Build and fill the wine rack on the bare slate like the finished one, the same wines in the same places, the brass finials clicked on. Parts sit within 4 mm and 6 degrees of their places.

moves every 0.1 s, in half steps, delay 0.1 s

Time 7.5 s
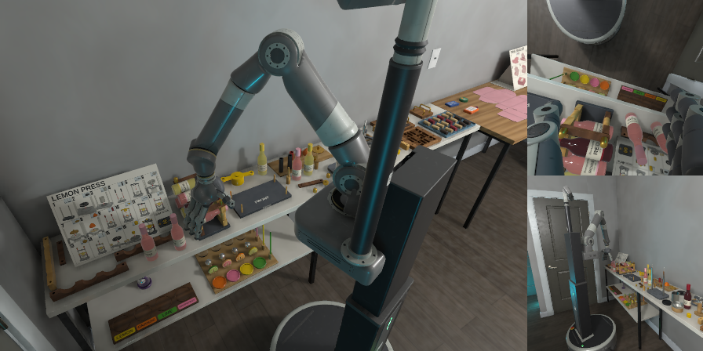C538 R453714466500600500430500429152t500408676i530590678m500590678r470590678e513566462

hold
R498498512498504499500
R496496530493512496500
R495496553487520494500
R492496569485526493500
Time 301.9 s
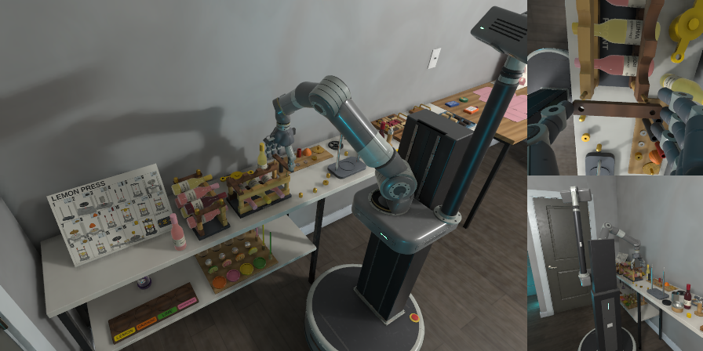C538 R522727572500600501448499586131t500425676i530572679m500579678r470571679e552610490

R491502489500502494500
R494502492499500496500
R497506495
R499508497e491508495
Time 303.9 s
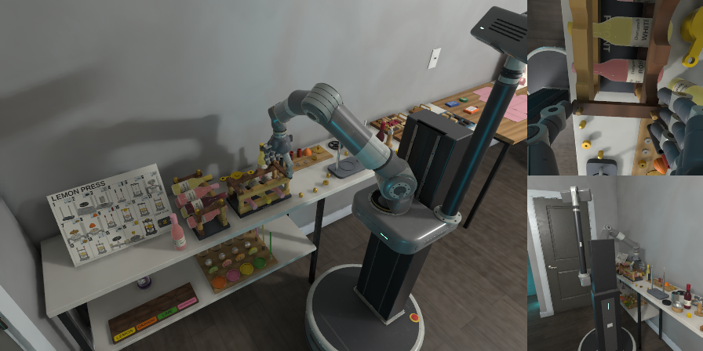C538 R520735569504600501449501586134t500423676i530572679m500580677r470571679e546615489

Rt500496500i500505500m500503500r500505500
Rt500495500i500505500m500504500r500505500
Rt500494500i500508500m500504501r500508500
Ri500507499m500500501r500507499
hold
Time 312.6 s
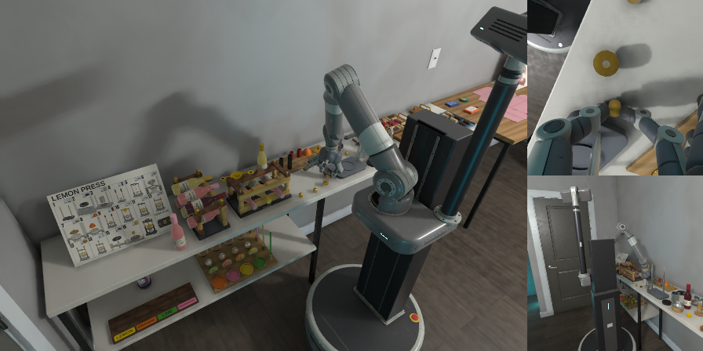C538 R584766596504599514413497549012t500480674i530616664m500516676r470617664e570615531

R500474500i500492505r500492506
R500476500i500492505r500492505
R500484500i500492505r500492505
Ri500492505r500492505
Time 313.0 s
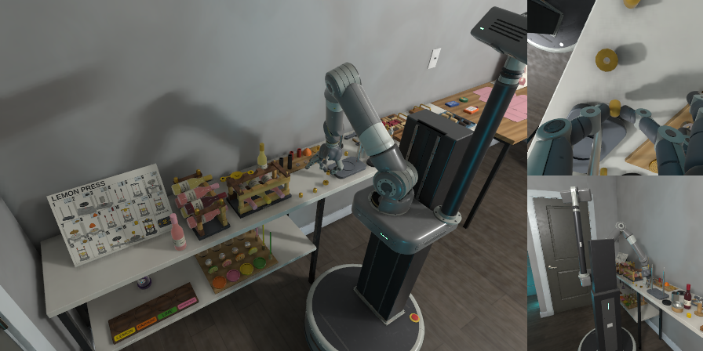C538 R583761596504599514413497549012t500480674i530608669m500516676r470608670e570613529

Ri500492505r500492504
Ri500493504r500495503
hold
R492488498500504500500i500498501r500497501
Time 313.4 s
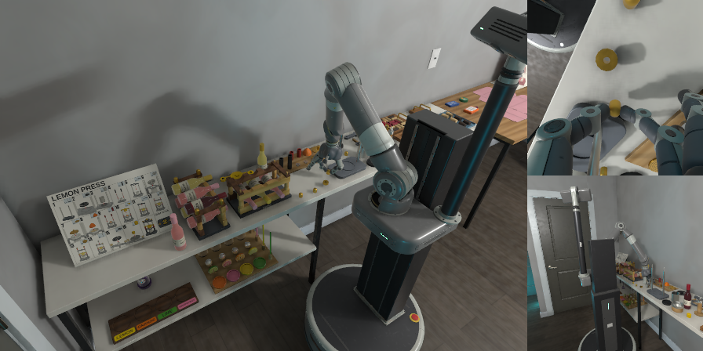C538 R583761596504599514413497549012t500480674i530598675m500516676r470600674e570613528

R477468494500512500500i500499500r500498500
R456448492501522498500e467486445
R437434488499530497500i500499500r500497501e462486431
R425426486499536497500i500498501e457490425
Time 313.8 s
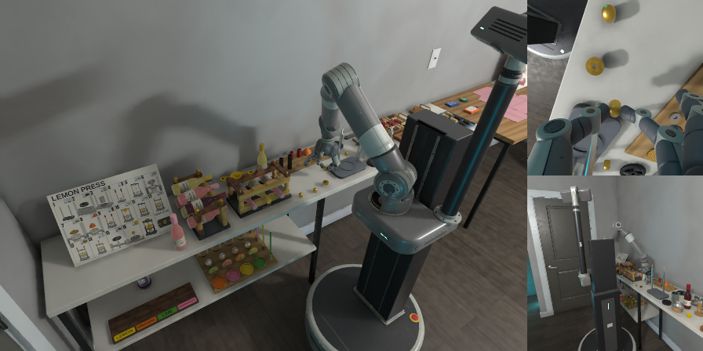C538 R577752594506599513420497559012t500480674i530597676m500516676r470597675e566611521

R423424485499538497500e455498424
R421428485499538497500e458504434
R422434487499538497500e462510443
R422442487499538497500
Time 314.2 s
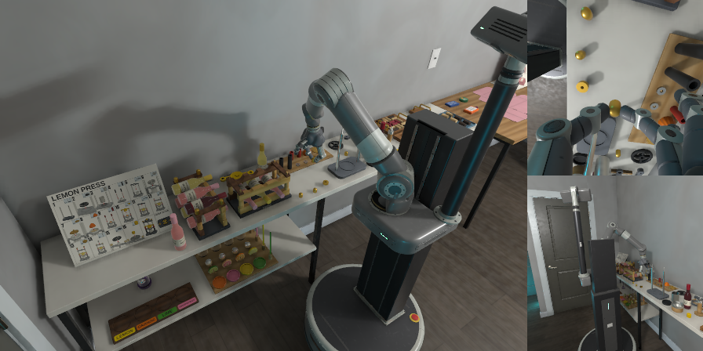C538 R560736591511599510440498580012t500480674i530595677m500516676r470595676e557609505

R420450487499538497500
R421458485499538497500
R423464485498538499500
R424470488496538499500
